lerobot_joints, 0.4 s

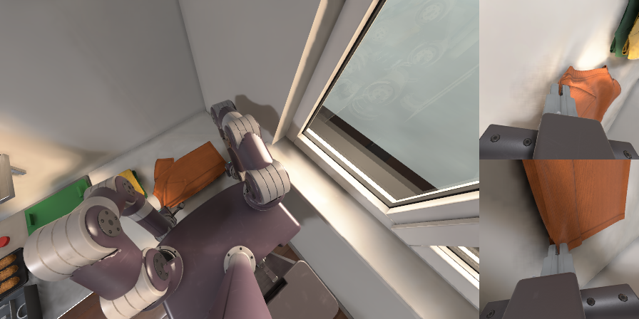R joints 11 77 24 124 -7 -82 -98, 328 -214 30, 60 1 -80, 80 1 60, 4. L joints -6 38 83 84 4 -62 93, 324 176 29, 60 1 -80, 80 1 60, 4. Torso joints 831. Base. Camera -8 -39 886, 35 -27 -90, -61 -79 0
{"right_j1.pos": 11.3, "right_j2.pos": 77.3, "right_j3.pos": 23.7, "right_j4.pos": 124.3, "right_j5.pos": -7.4, "right_j6.pos": -81.6, "right_j7.pos": -98.4, "right_grip.pos": 4, "left_j1.pos": -6.1, "left_j2.pos": 37.9, "left_j3.pos": 83.3, "left_j4.pos": 84.3, "left_j5.pos": 4.5, "left_j6.pos": -62.4, "left_j7.pos": 93.1, "left_grip.pos": 4, "t1.pos": 830.7, "forward.pos": 0.0, "left.pos": 0.0, "turn_left.pos": 0.0}

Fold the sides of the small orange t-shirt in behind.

{"right_j1.pos": 11.6, "right_j2.pos": 77.2, "right_j3.pos": 23.8, "right_j4.pos": 124.4, "right_j5.pos": -7.5, "right_j6.pos": -81.6, "right_j7.pos": -98.5, "right_grip.pos": 27, "left_j1.pos": -6.2, "left_j2.pos": 37.8, "left_j3.pos": 83.1, "left_j4.pos": 84.5, "left_j5.pos": 4.8, "left_j6.pos": -61.7, "left_j7.pos": 92.8, "left_grip.pos": 27, "t1.pos": 830.7, "forward.pos": 0.0, "left.pos": -0.1, "turn_left.pos": 0.0}
